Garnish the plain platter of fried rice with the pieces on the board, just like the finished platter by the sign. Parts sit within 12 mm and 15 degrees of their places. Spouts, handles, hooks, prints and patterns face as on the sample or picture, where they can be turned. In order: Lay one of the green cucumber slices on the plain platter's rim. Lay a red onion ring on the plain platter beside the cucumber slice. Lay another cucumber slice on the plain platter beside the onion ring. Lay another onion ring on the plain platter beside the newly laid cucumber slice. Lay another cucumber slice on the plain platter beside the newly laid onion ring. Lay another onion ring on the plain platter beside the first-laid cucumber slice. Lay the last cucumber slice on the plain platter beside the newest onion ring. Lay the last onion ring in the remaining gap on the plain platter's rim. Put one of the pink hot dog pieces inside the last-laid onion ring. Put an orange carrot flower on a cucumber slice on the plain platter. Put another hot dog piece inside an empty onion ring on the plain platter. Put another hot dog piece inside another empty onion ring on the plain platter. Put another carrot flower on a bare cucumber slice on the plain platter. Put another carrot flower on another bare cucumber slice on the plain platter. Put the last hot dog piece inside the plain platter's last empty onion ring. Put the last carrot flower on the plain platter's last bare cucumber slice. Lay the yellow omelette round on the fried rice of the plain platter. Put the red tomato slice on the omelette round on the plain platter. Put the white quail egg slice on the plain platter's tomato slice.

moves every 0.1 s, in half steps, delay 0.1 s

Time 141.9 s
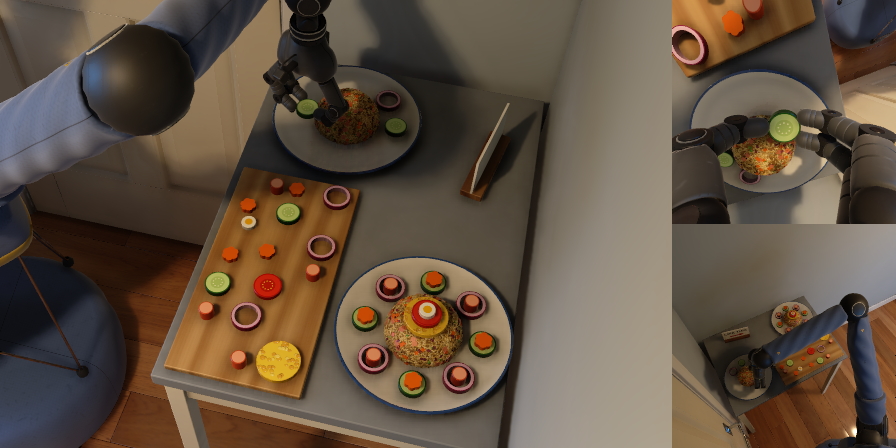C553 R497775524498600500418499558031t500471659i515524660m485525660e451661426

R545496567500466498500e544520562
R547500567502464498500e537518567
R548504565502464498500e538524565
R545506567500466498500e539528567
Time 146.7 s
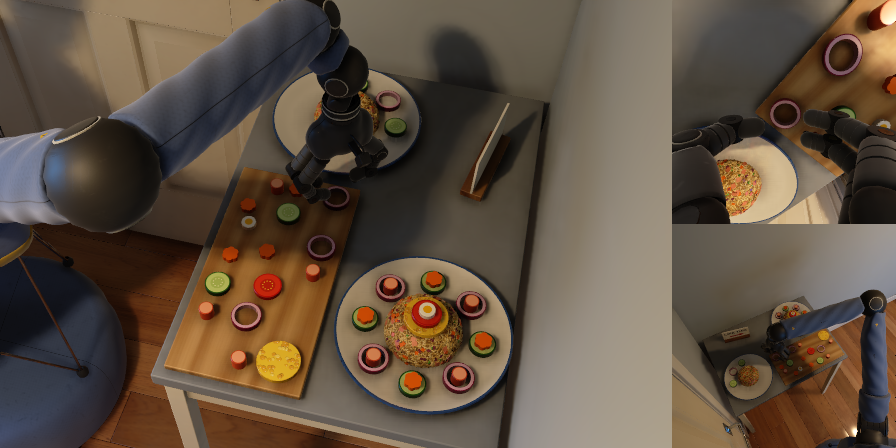C553 R507781482499600500409499458043t500466658i515532660m485532661e442669397

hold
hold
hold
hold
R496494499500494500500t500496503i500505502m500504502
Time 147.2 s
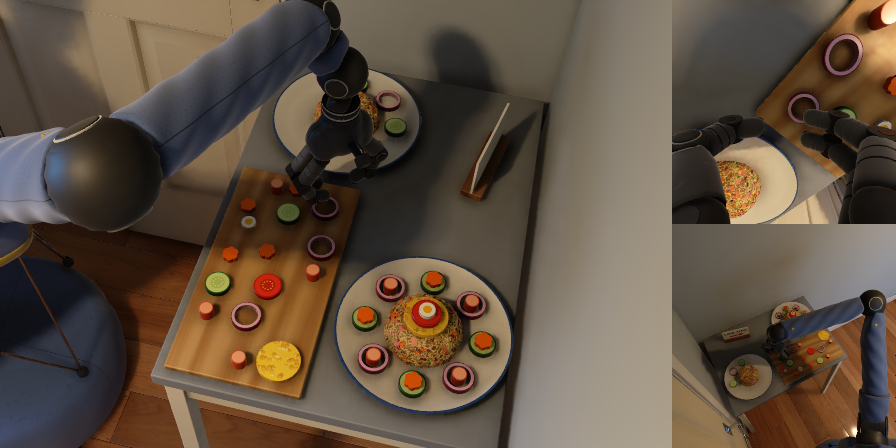C553 R507781481499600499409499458043t500466658i515532660m485532661e442669397

R494492499500486500500
R495490497500480500500
R493492496500474500500i500501501
R493492496500468500500
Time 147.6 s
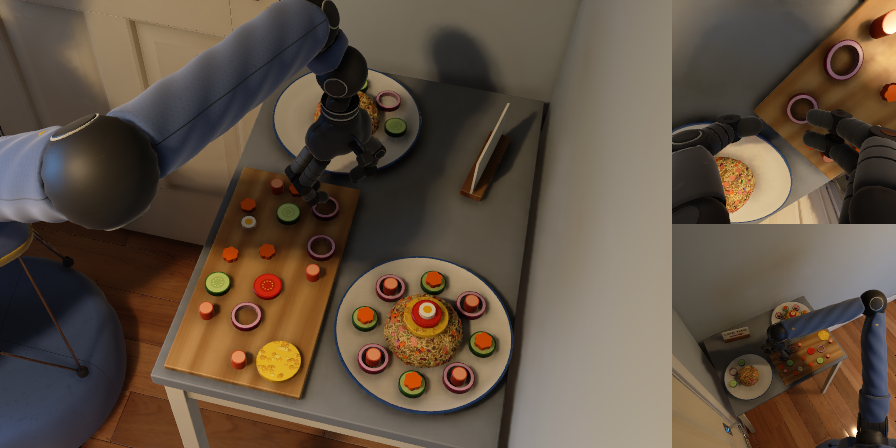C553 R507780481499600499413499450051t500462661i515536662m485535662e441668397

R491492494500466500500
R491492494500466498500
R491494494498466498500
R491494494498464500500
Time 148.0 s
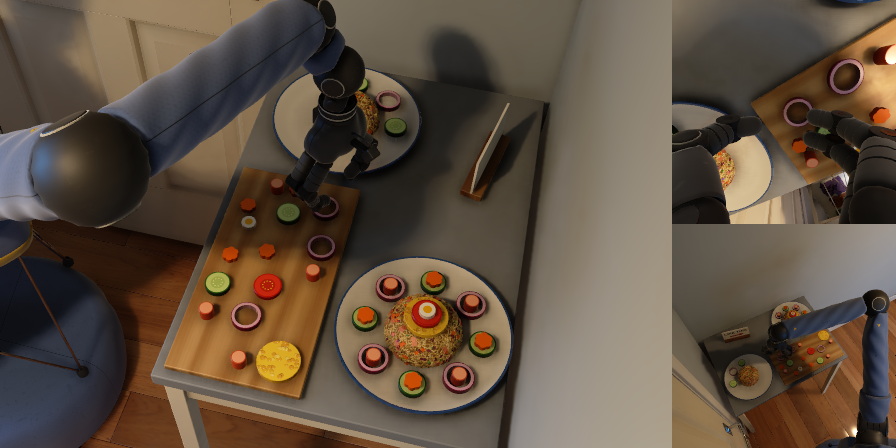C553 R506779480499600499428499430051t500462661i515536663m485536662e439666396

R493494494500464500500
R493494494500466500500
R491494494500466500500
R491494494500466500500e497502493
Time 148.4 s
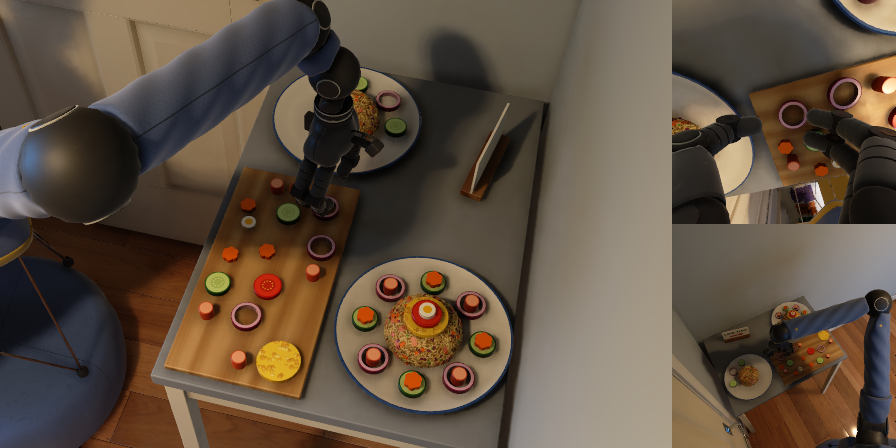C553 R505779478499600499449499414051t500462661i515536663m485536662e437664396

R491496494500466500500e498502491
R491496494500464500500e497500495
R491496494500466500500
R493496494500470498500
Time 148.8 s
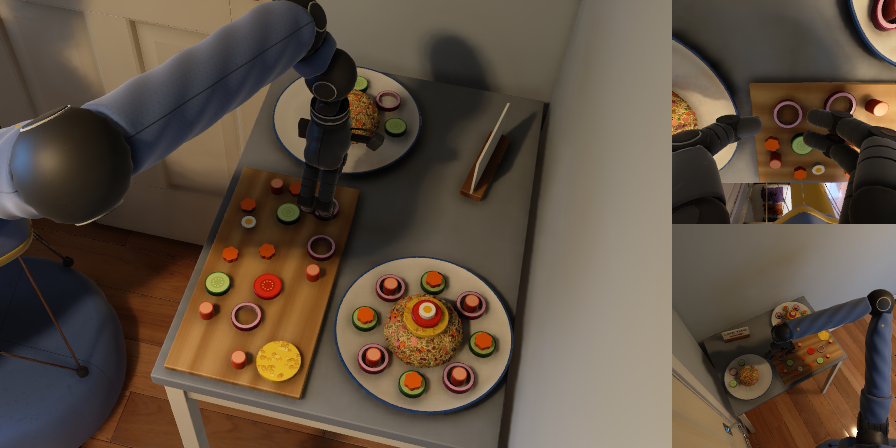C553 R503779477499600499474499404051t500462661i515536663m485536662e435663395

R495496497500476498500
R494506499498486500500
R496518499
R498514502500500500500
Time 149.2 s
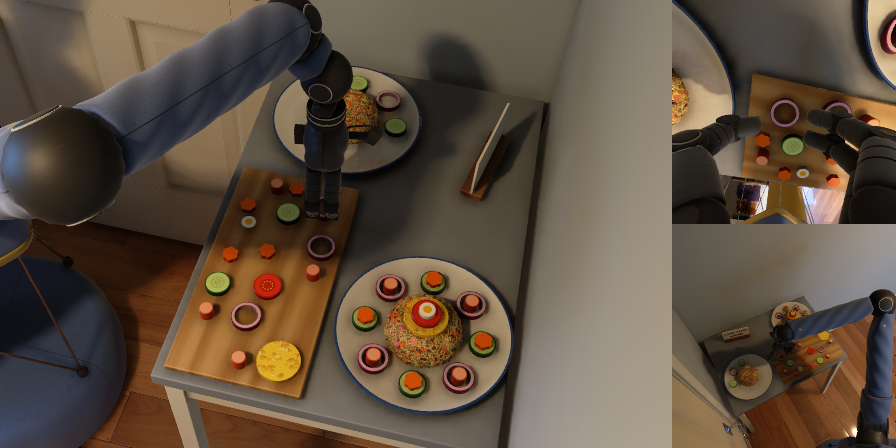C553 R502780476500600498492498400051t500462661i515536663m485536662e434663395

hold
hold
hold
hold
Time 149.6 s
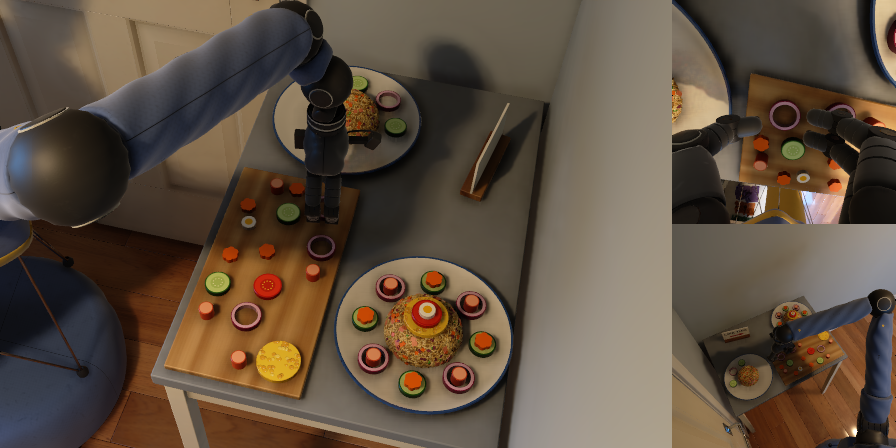C553 R502781476500600499491499400051t500462661i515536663m485536662e434663395

R498520502
R498542502
R498540502
R498524502
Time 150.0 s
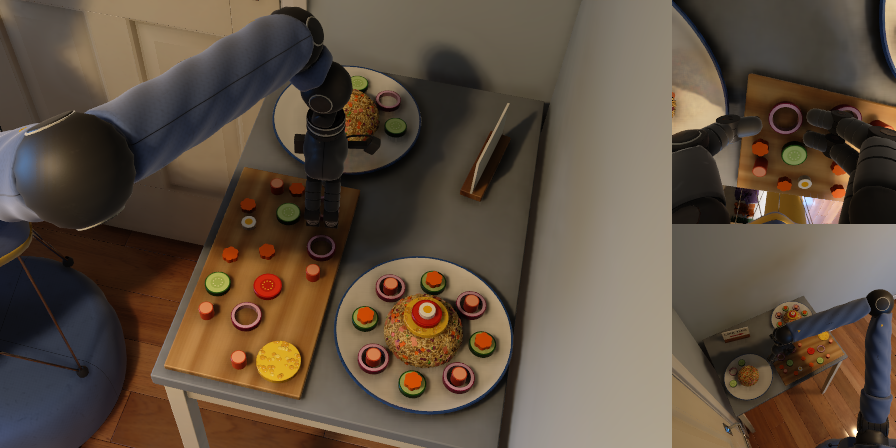C553 R502786476500600499491499400051t500462661i515536663m485536662e437665395

R498508502
Rt500501499
R498500500t500500501
Rt500501500m500501500
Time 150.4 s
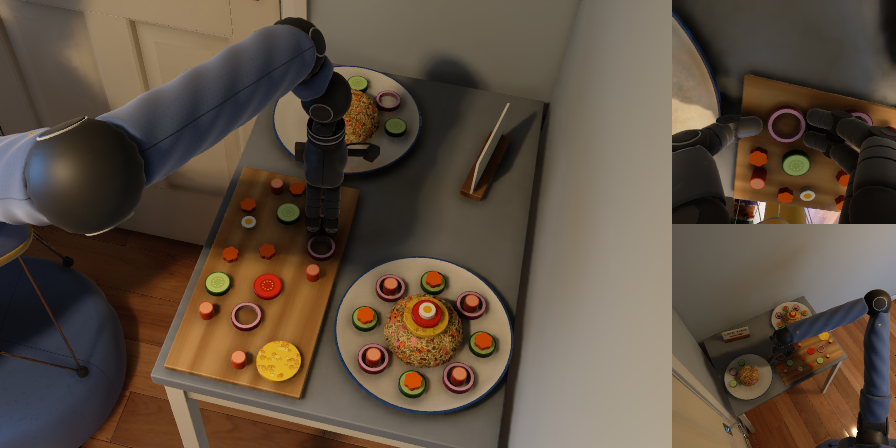C553 R502789477500600499491499400051t500463661i515536662m485536662e438667395

Rt500505498i500496498m500497498
R498502500i500495498m500496498
R498504500m500496498
R498502502i500496499m500496499
Rt500502500i500495500m500495500
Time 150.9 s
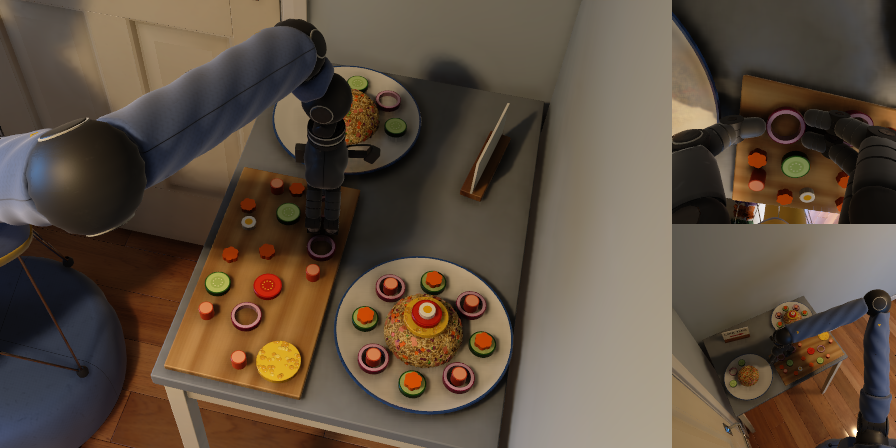C553 R502790476500600498491498400043t500467659i515532660m485532660e438667394

Ri500495500m500495500
Rt500502500i500501500m500501500
Rt500504499i500500499m500500499
Ri500499499m500499499
R496500499
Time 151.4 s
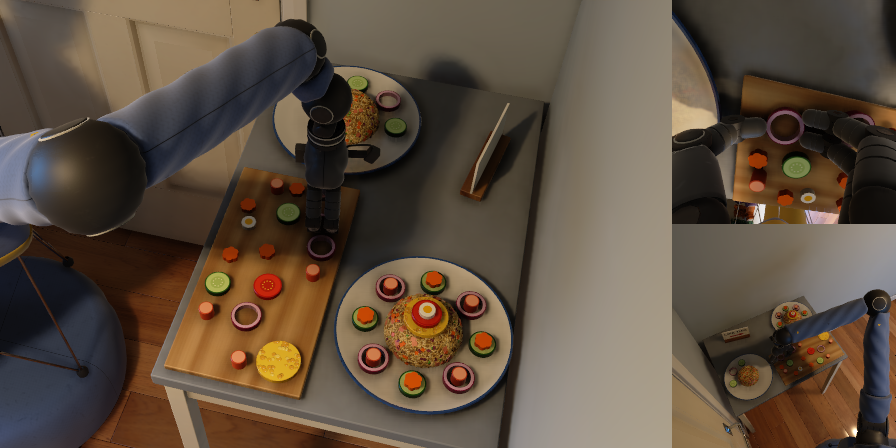C553 R502790477500600499491499400039t500469658i515530660m485531659e438667395

hold
hold
R498498500
R498490500
R497480504500502500500
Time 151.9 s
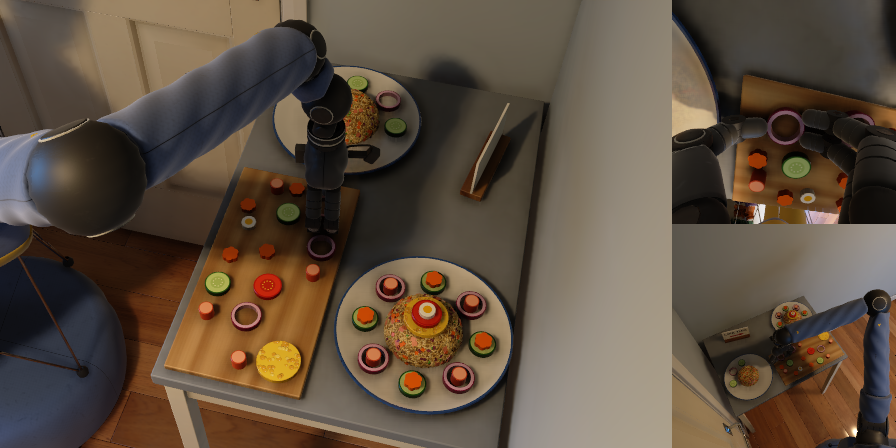C553 R502790476500600499491499400038t500469658i515530659m485530659e438667394

R496468520500506500500
R496458540500512500500
R496456567500520500500
R496462587500526500500
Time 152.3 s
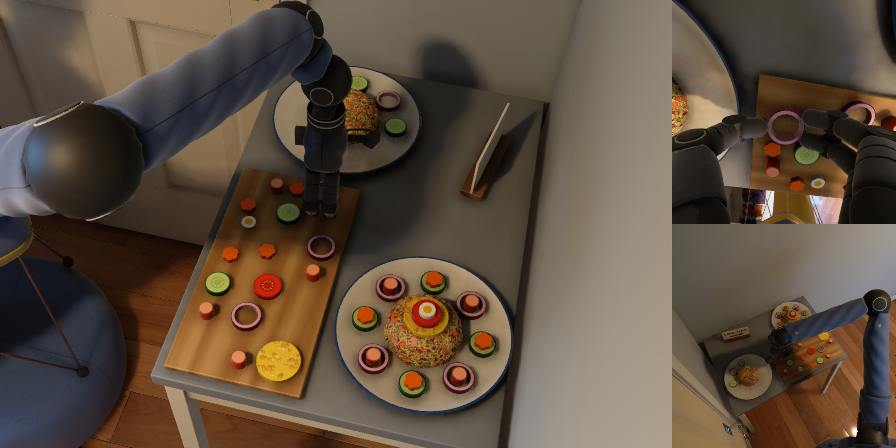C553 R502783482500600499484499401038t500469658i515530659m485531659e438664398

R496468597500528500500
R496472599500530500500e535492569
R496476599502530500500e552516556
R496480599502530500500e552518556
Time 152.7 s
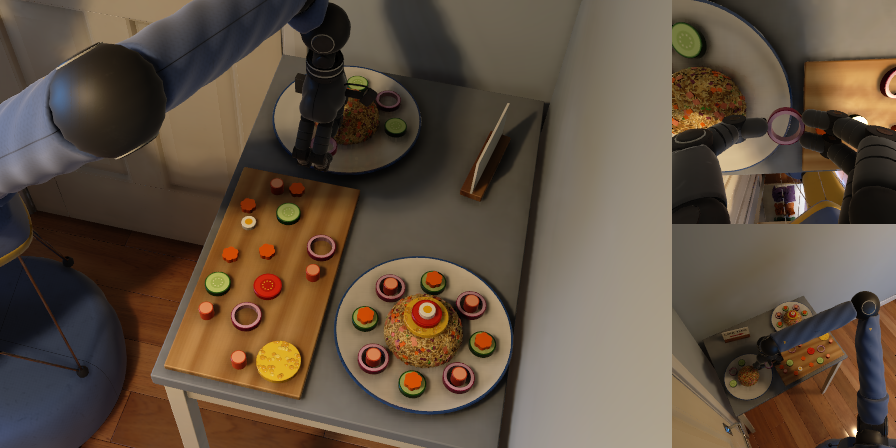C553 R502777503500600498464498407038t500469658i515530659m485531659e443659413

R496484599502532500500e539504567
R495486603502532500500e543512570
R495490603502530500500e549526567
R495498601502530500500e544522573
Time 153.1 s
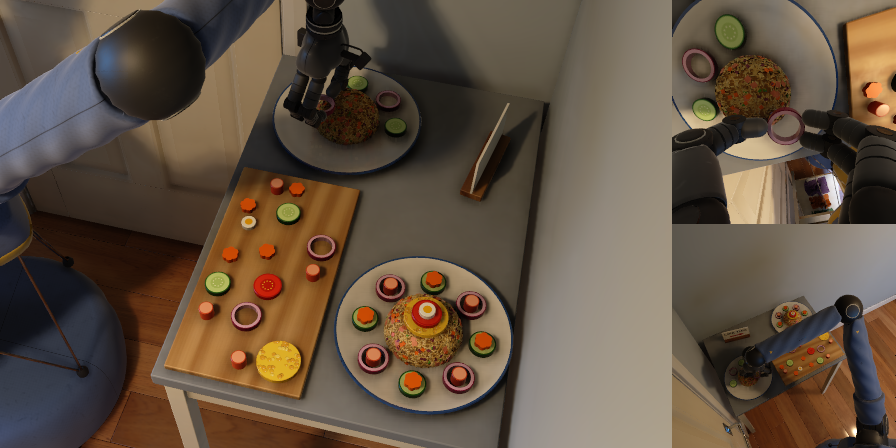C553 R501774528499600498441498420038t500469658i515530659m485531659e454661432

R496508599502530500500e535514579
R494514597502528498500e530512580
R497530575502522498500e537530557
R498540547502514500500e549552529
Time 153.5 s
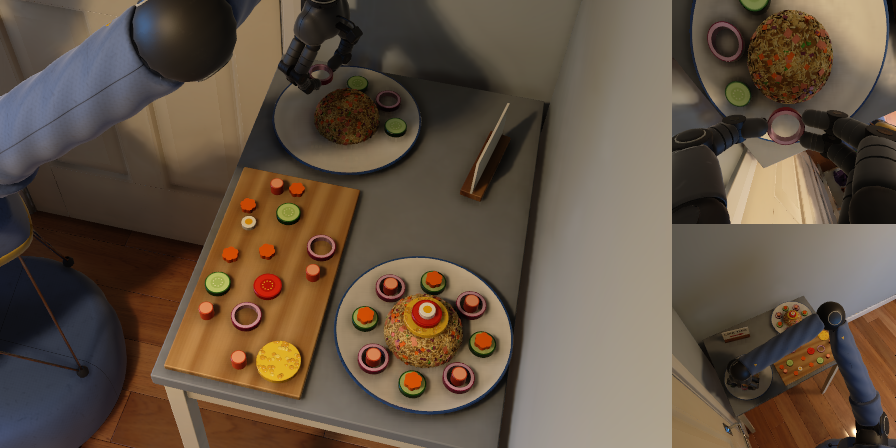C553 R501777546499600498427498432038t500469658i515530659m485531659e459662446

R500540520502508500500e542550507
R497530505e525532499
R496512499
hold
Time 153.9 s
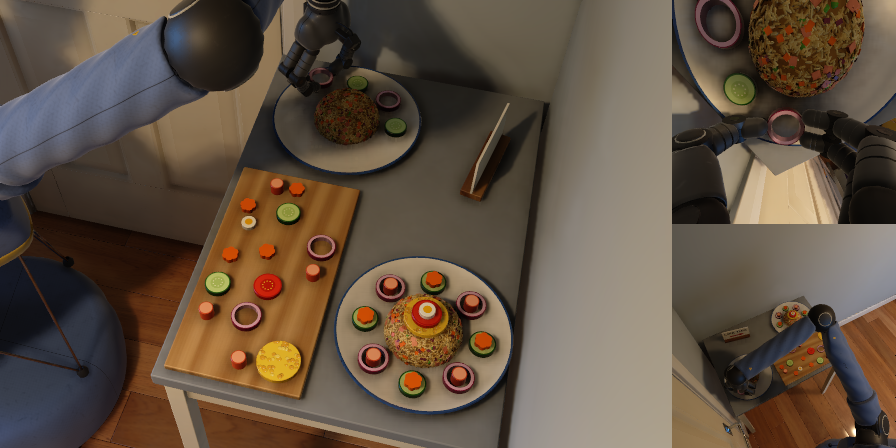C553 R501785550499600499423498436038t500469658i515530659m485531659e466670450

hold
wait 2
R498498500
R498498498
hold
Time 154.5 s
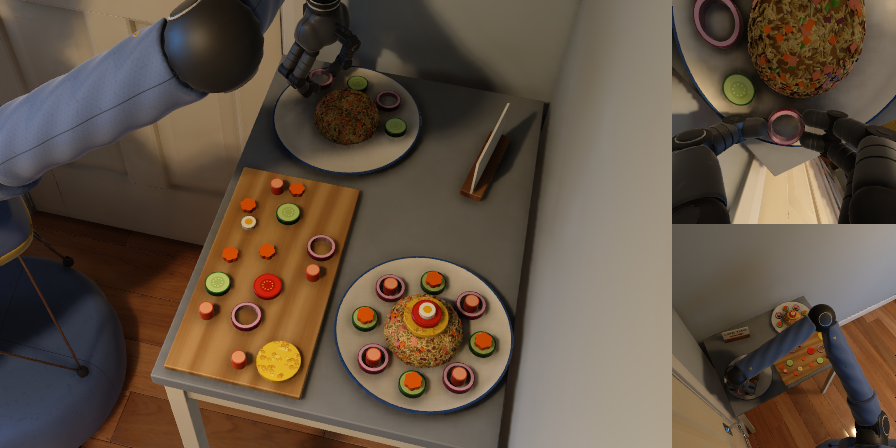C553 R501785550499600499423499436038t500469658i515530659m485531659e466671449

hold
hold
R498512500
R498526498
R498530498
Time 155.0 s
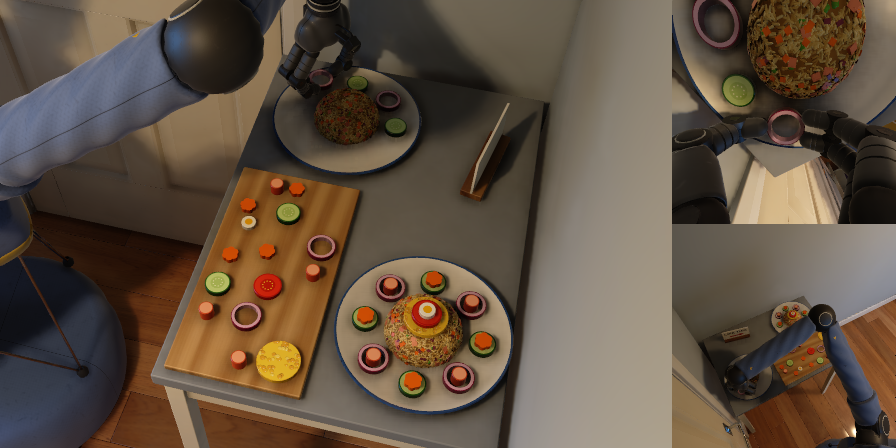C553 R501786550499600499423499436038t500469658i515530659m485531659e467671449

R498520500
R498508502
R498500502
hold
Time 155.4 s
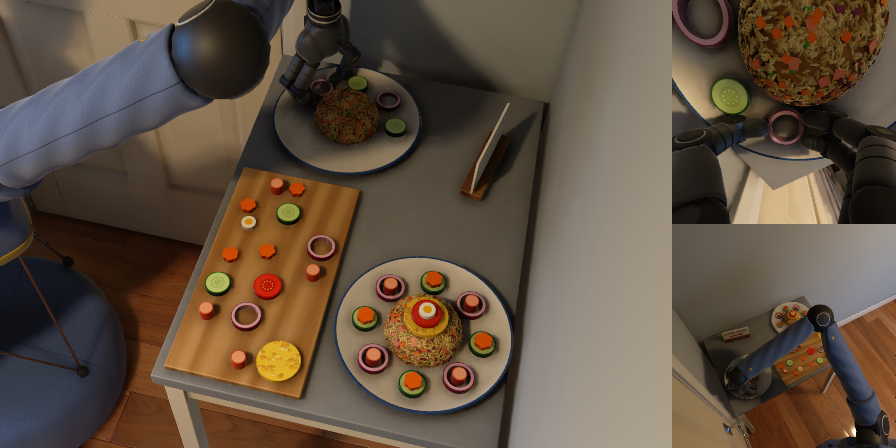C553 R501791549499600499423499436038t500470658i515530659m485531659e468673449

hold
Rt500501500i500499500m500499500
R498498502t500499500i500499500m500499500
Rt500498500i500502500m500502500
R498496500t500497500i500503500m500503500
R496486499i500503500
R494474499
R480464488t500498500i500501500e492494482
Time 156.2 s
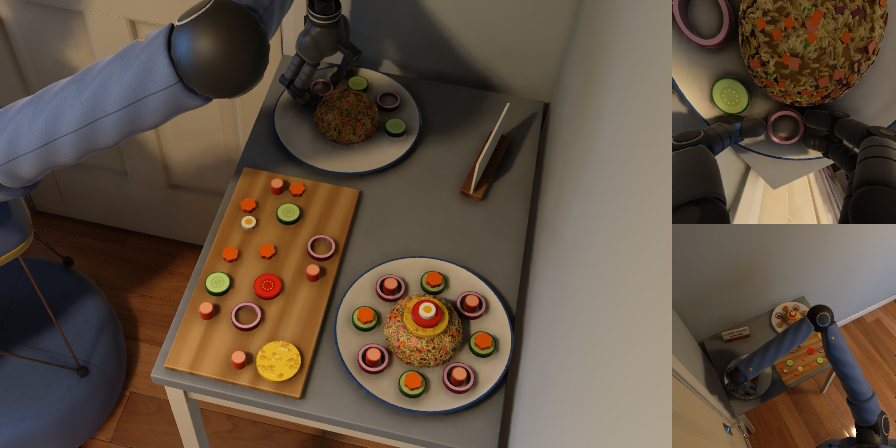C553 R501791549499600499423499436043t500467658i515532659m485533659e468673449

R463460470500502500500i500501500e486492460
R449462440500506500500t500498501i500501501e481494433
R443466419500506500500e478498412
R444474407500506500500e476508401
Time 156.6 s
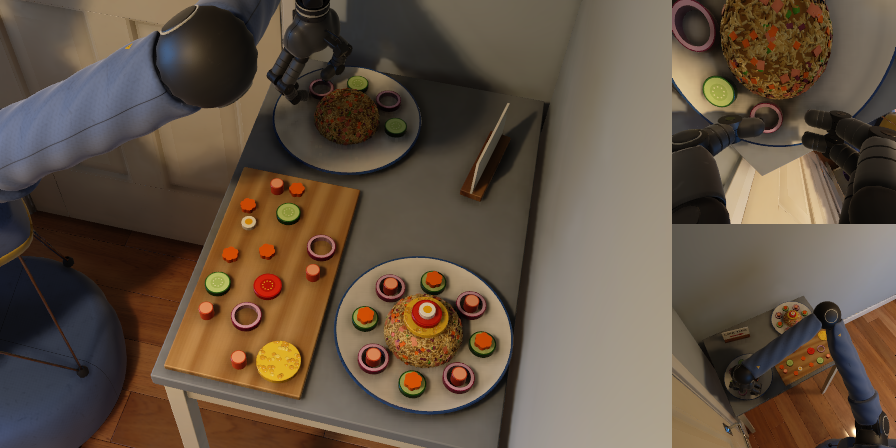C553 R493782540499600500421499438046t500465658i515534660m485533659e463670434

R449480402498508502500m500501501e474514399
R453482400498508502500e472522398
R456484399498506502500e471526396
R458486395498506502500e469534395
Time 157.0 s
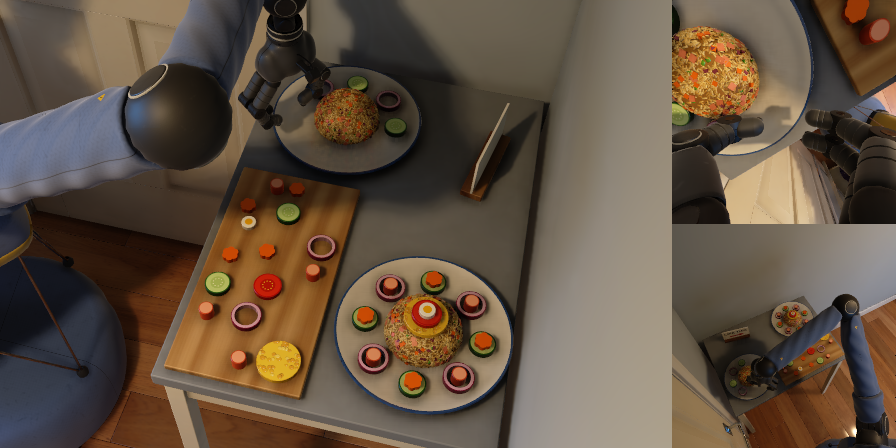C553 R484779522500600500419500442047t500464659i515534660m485534660e458673417

R460488396498508502500e468540397
R465492405498508502500e470544408
R469492414498506502500e472542421
R474494421498504502500e463526431
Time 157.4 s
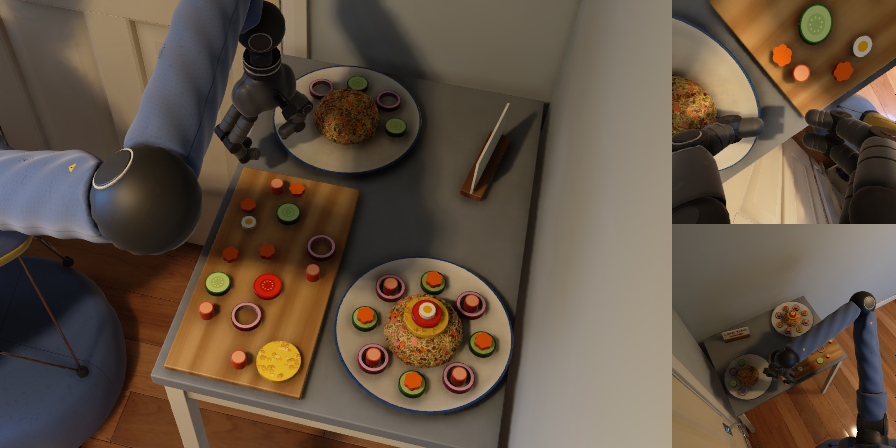C553 R476777500500600501416500446047t500464659i515534660m485534660e451681394

R476494428498504502500e453508439
R477494432498504500500e446500446
R479494434496504499500e445498450
R480494437498504502500e447500452
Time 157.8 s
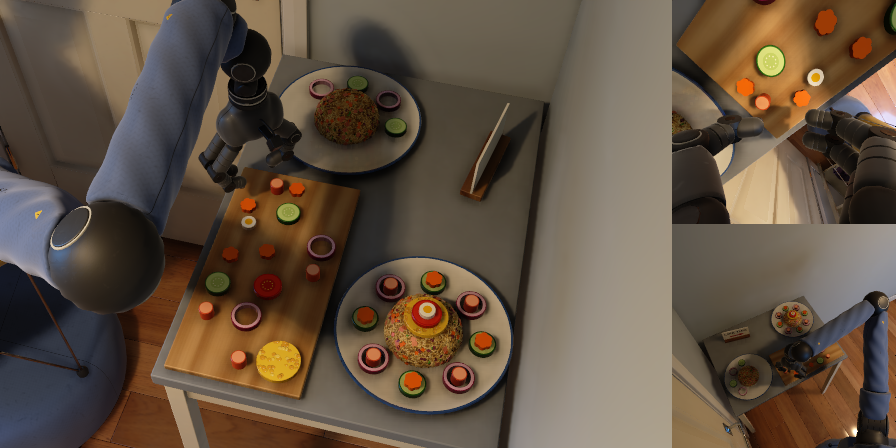C553 R471776484499600500414500449047t500464659i515534660m485534660e441684380

R480496437498504502500e447500452
R480496437498506500500e442502453
R480496437e440502455
R480498437498504500500e438500456
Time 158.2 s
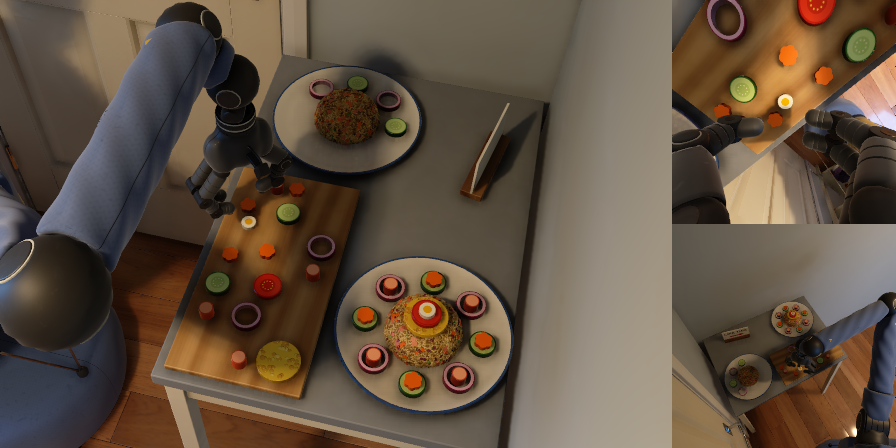C553 R468776470499600500413499452047t500464659i515534660m485534660e428684369

R480498437498504500500e432492461
R481498435498504500500e421482467
R478500430498504500500e408470473
R476502428498506500500e398462479
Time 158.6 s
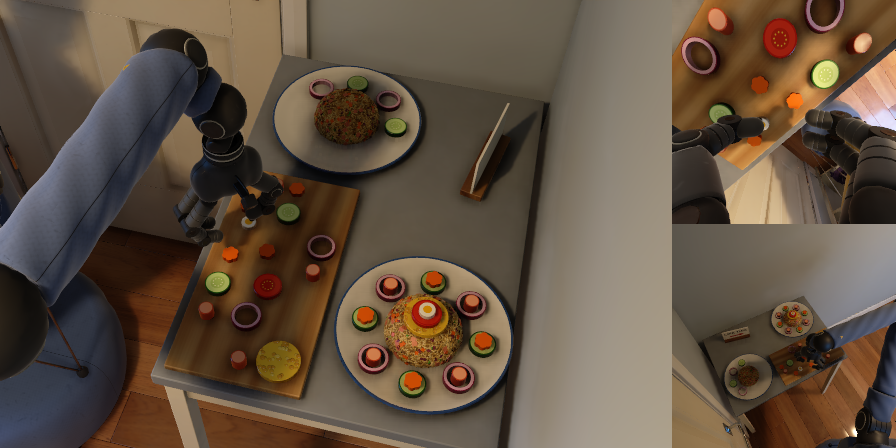C553 R464776456499600500411499454047t500464659i515534660m485534660e413682360

R478506430498506500500e398454489
R479512432498504500500e400446502
R486518450e427454509
R492520478e467474510
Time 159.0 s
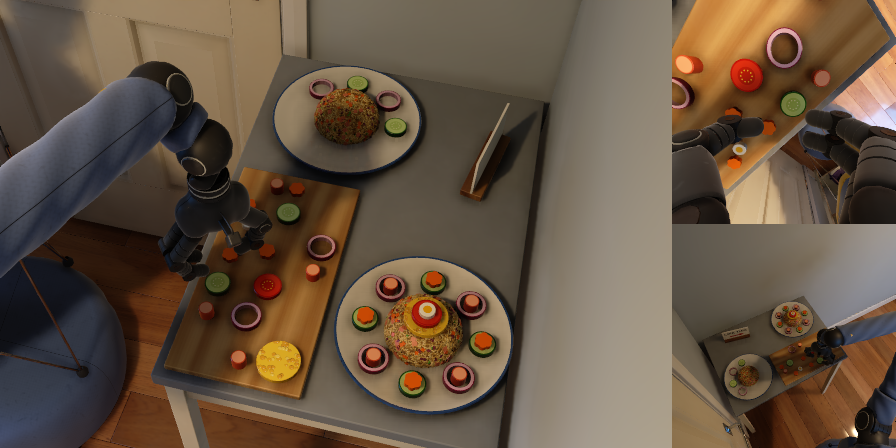C553 R460778440499600500410499457047t500464659i515534660m485534660e391672358

R498516498e495490505
Re500496502
R498500502500502500500
hold
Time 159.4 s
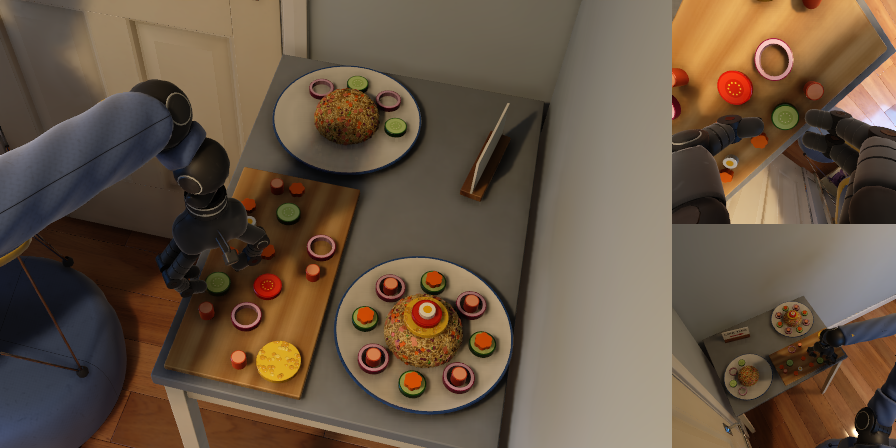C553 R459782437499600499409499458047t500464659i515534660m485534660e387668360

hold
R498512502
R498534502
R498540500
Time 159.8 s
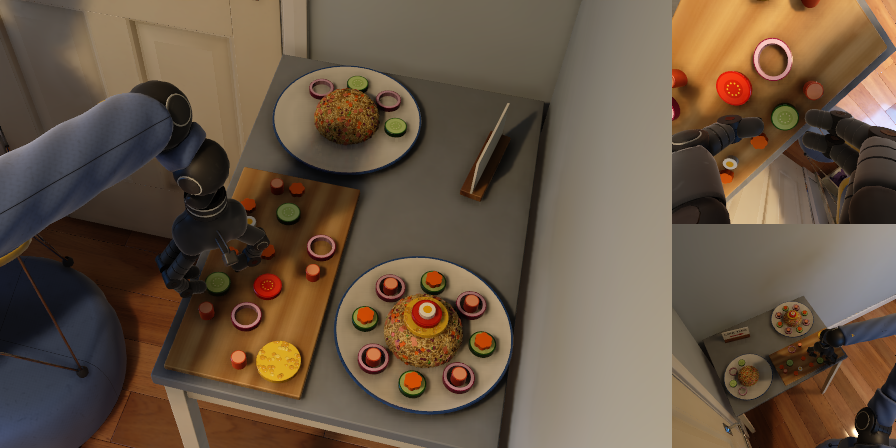C553 R459783437499600499409498458047t500464659i515534660m485534660e387669359

R498530500
R498516502
hold
hold
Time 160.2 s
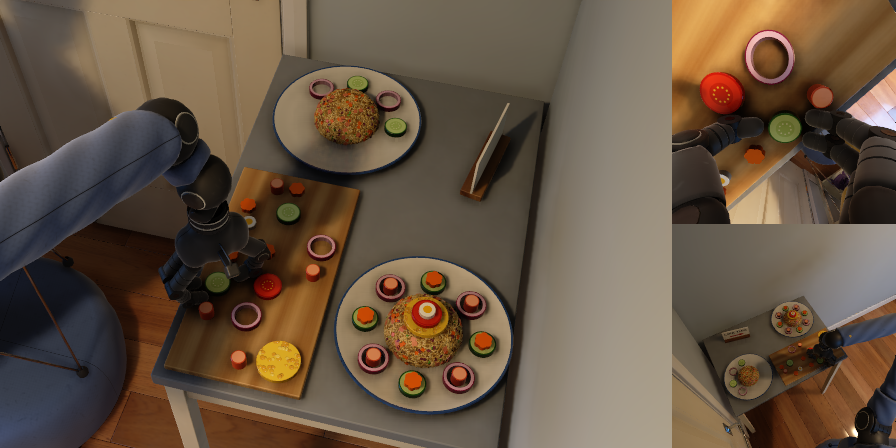C553 R459790437499600499409498458047t500464659i515534660m485534660e391672358

R496502501t500504500i500495500m500495500
hold
Ri500495500m500495500
Rt500505500i500495500m500495500
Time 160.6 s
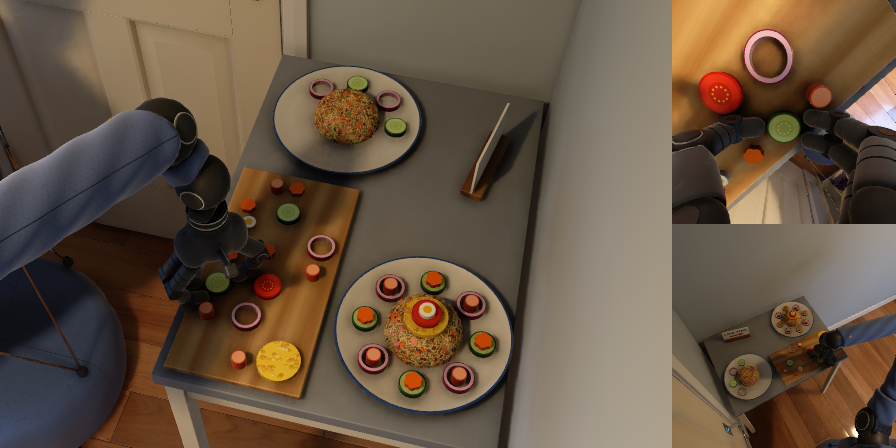C553 R459790437499600499409498458042t500467658i515531660m485531660e391672358

Ri500495500m500495500
Rt500504500i500496500m500495500
Rt500498501i500496501m500501501
Rt500499500i500500501m500499500
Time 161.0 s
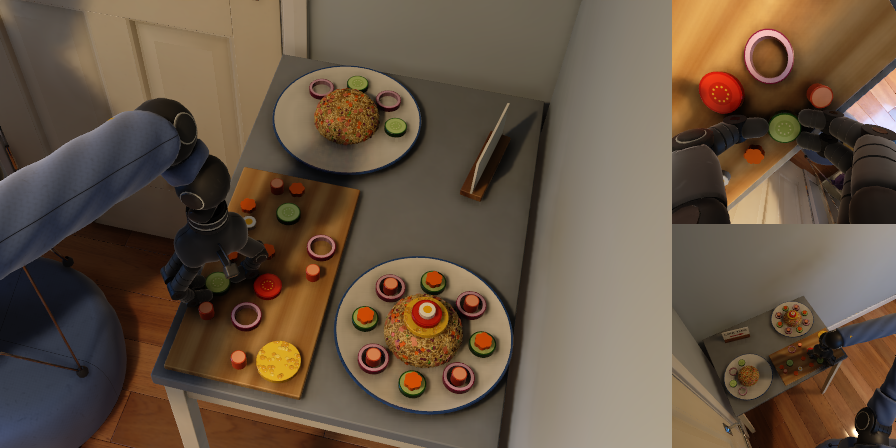C553 R459790437499600499409499458034t500470658i515525660m485527660e391672358

Rt500502499i500499499
hold
Rt500504500i500498500m500497500
Rt500503500m500497500
hold
R498498502
R498492502
R499482504500498500500
R504468521500494500500
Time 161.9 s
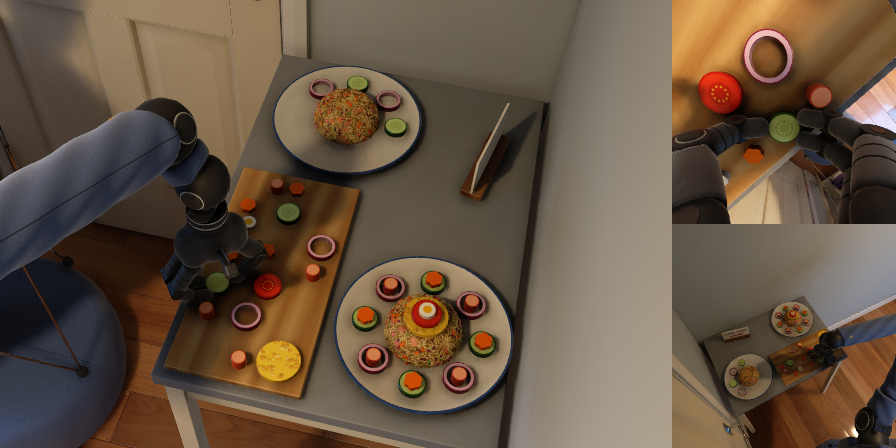C553 R459789437499600499409498458032t500471658i515525660m485526660e390672358

R510458541500488500500
R518460569500480500500
R526468589500474500500e565468552
R530478600500470500500
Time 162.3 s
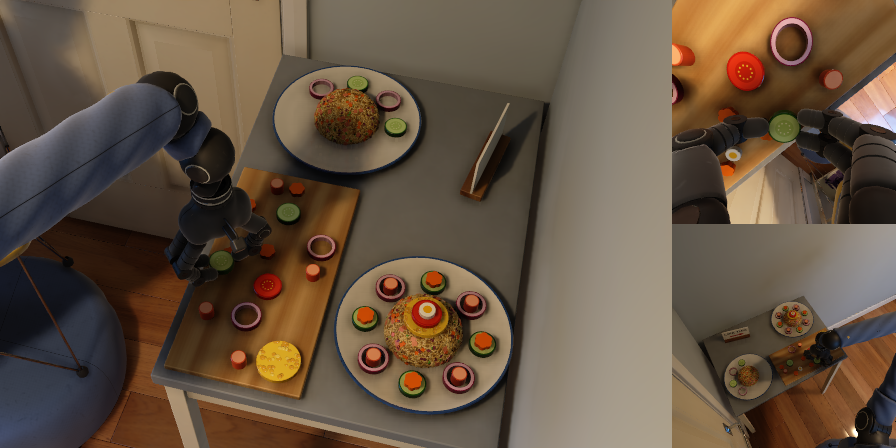C553 R461782446499600499413498450032t500471658i515525660m485526660e395667363

R530482602500468500500
R530484602502468498500
R530486600502468498500
R530488602502470498500
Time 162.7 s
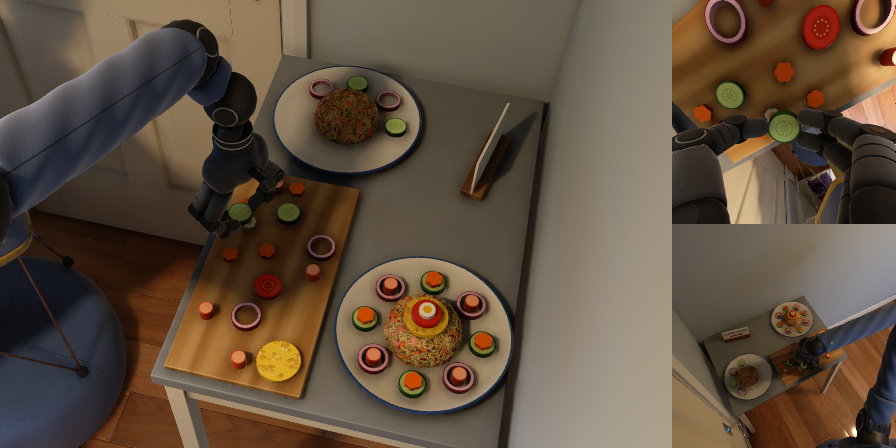C553 R468779467499600498427497432032t500471658i515525660m485526660e411658380

R530490602502470500500
R530492600504470501500
R529494598504470499500e567506561
R529494598502470498500e569510561
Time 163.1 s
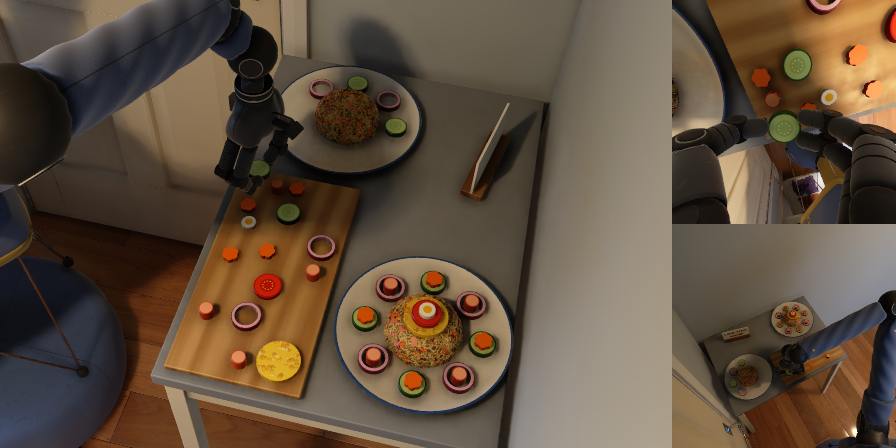C553 R475777489499600497444497417032t500471658i515525660m485526660e423651400

R531496598502468498500e569512570
R530498600502470498500e567516569
R528502600502470498500e567522569
R529504596502470500500t500503499i500497499m500497499e565526569
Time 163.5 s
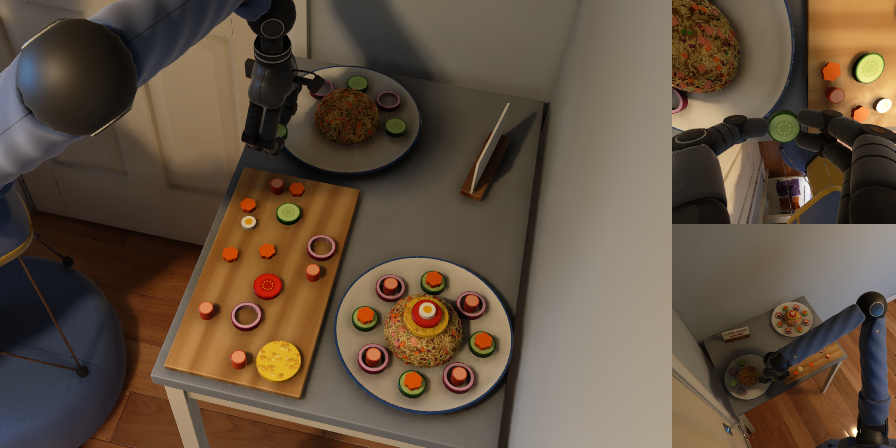C553 R483777513500600498467498406032t500471658i515525660m485526660e441653421

R529506596502470500500e561526570
R525514585502474498500e563538558
R518522569502480498500e569554541
R512526539502488498500e558556516
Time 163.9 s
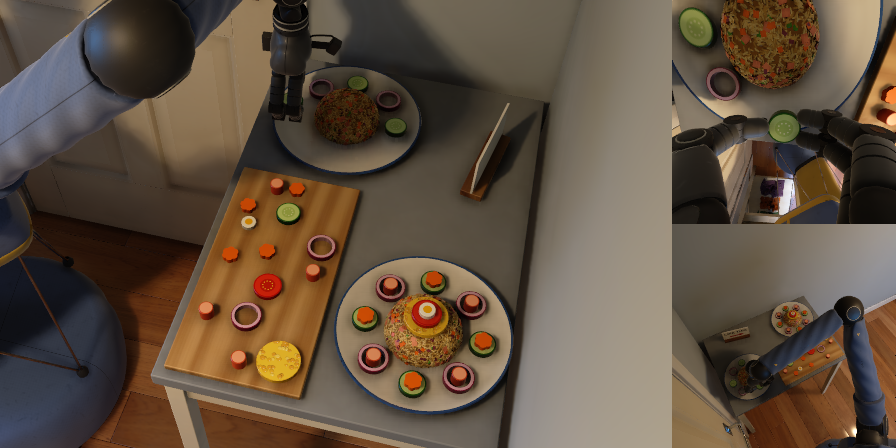C553 R488779531499600498486497401032t500471658i515524660m485526660e451657434

R503526513e541546498
R498516502e522530492
hold
hold
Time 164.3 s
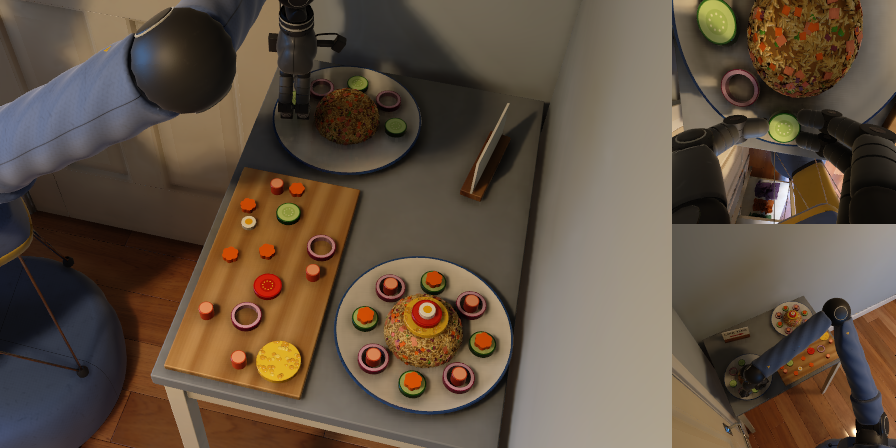C553 R490785536500600498491498400032t500471658i515524660m485525660e459666436

hold
R498514500
R500528498
R500530498
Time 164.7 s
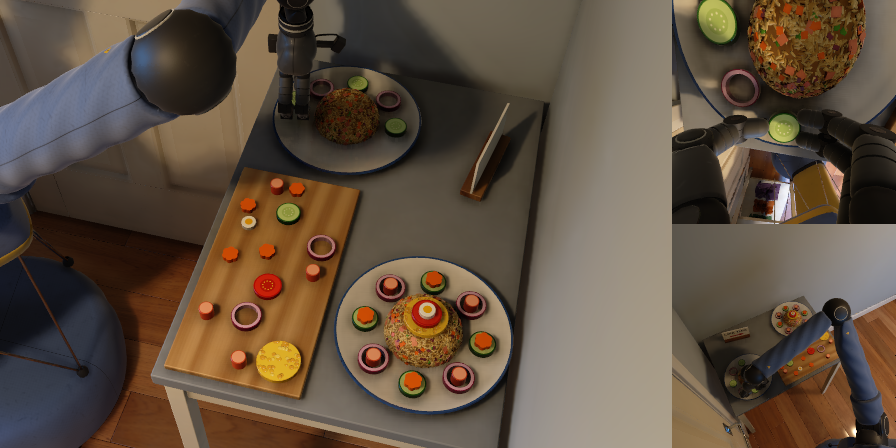C553 R490787536500600499491499400032t500471658i515524660m485525660e460667436

R498522500
hold
hold
R498500500
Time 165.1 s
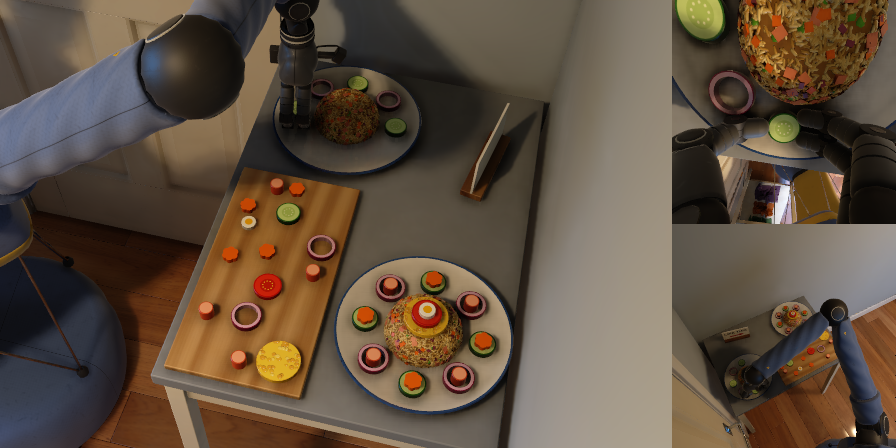C553 R490791536500600499491499400031t500471658i515524660m485525660e461668436

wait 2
Rt500501500i500499500m500499500
R498498500t500499500i500501500m500501500
Rt500498500i500502500m500502500
R498496502t500496500i500504500m500504500
R496486501t500495500i500505500m500505500
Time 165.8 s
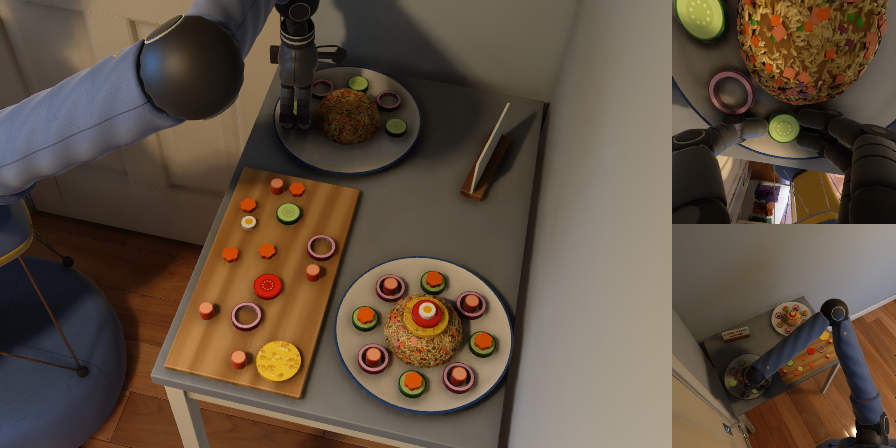C553 R490791535500600499491499400034t500469658i515525660m485527660e461668436

R496474497t500497500i500506500
R494464480500496500500t500499500i500504500
R490460459500492500500t500501500e483496454
R486462432500488500500m500501500e478504428
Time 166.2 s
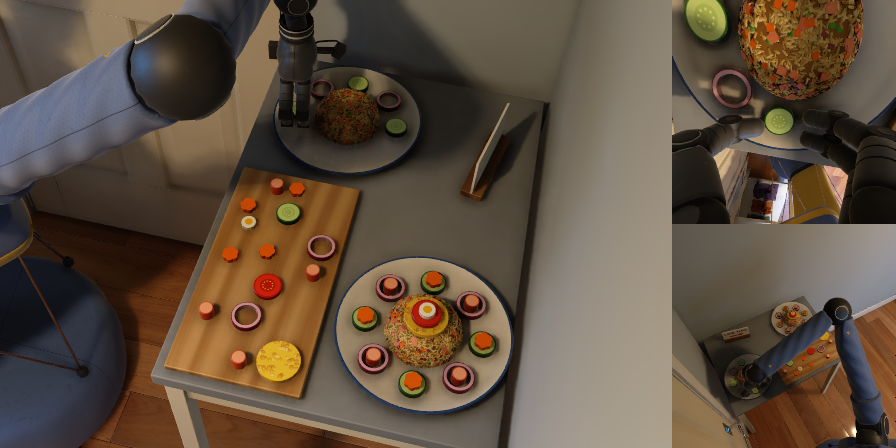C553 R490786533500600499493499400043t500466658i515531660m485531660e459666434

R482466410500484500500e470508410
R480472400498482500500e467514403
R478478397498482500500
R480482398498482500500
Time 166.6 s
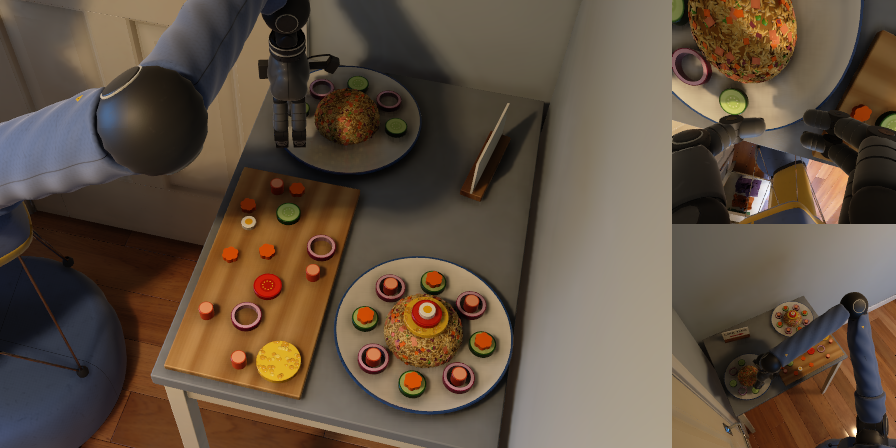C553 R486780513501600499505499400042t500467658i515532660m485532660e453668415

R479484396498482500500
R478486397498482502500
R480488400498482502500
R482490410496484499500e471546423
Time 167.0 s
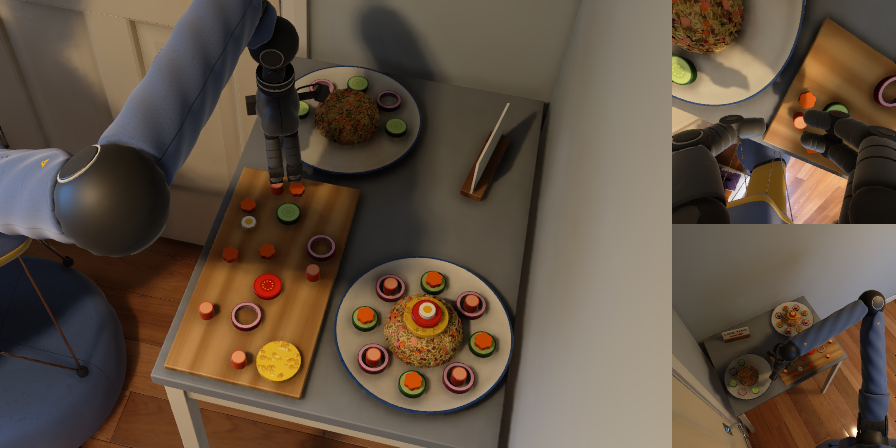C553 R482777491500600500518500402042t500467658i515532660m485532660e444674393

R484492421496486499500e475544434
R484494427496488501500e465526444
R486492428496488501500e451508451
R486492430498488500500e442498453
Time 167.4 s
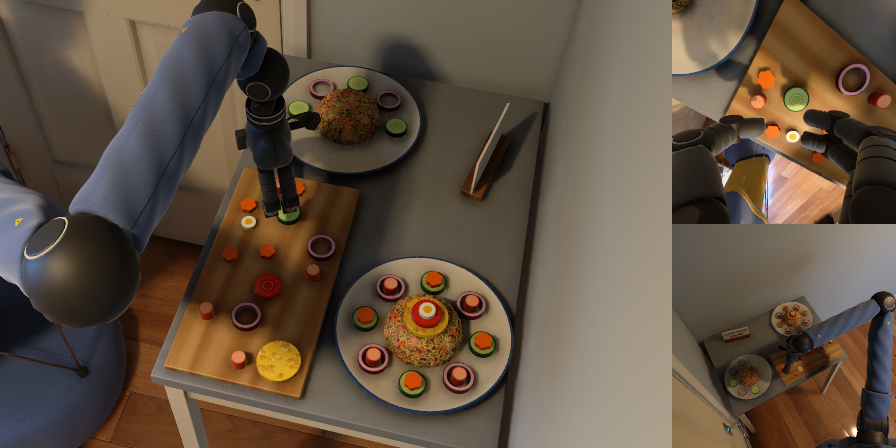C553 R480776474500600500529500404042t500467658i515532660m485532660e436683376

R484492427498488500500e438498452
R485494425498486500500e438498456
R484496427496486499500e430486463
R485496423496486499500e414464472
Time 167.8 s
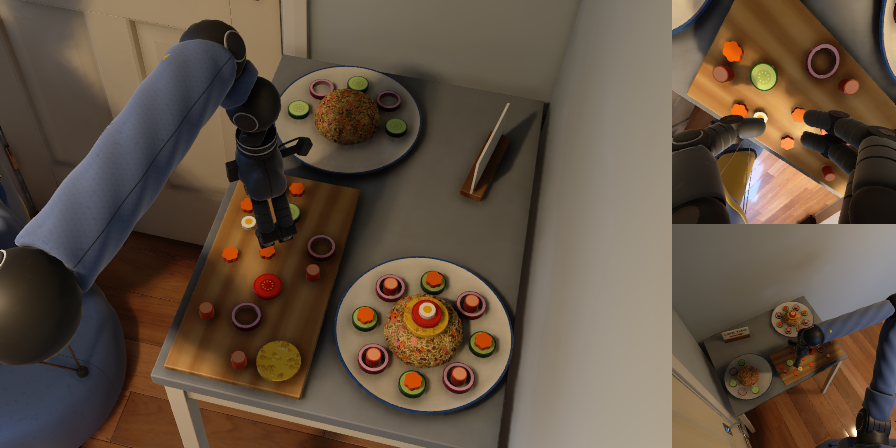C553 R477776456501600500539499408042t500467658i515532660m485532660e419682364

R483494417498486500500e396446480
R482496410498486500500e385434492
R479498404498484500500e381432502
R480502402498482500500e400462491
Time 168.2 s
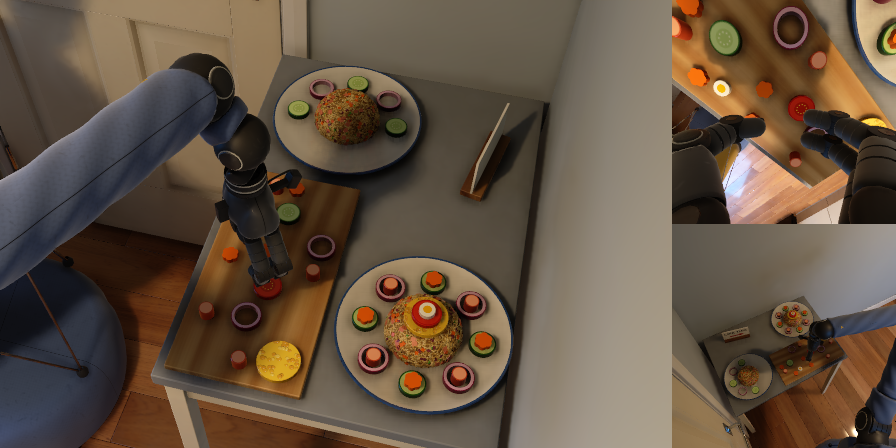C553 R474776440500600499548499412042t500467658i515532660m485532660e401673362

R483508415498484498500e429498479
R489516434498488498500e458514477
R493522466e487514485
R498520491
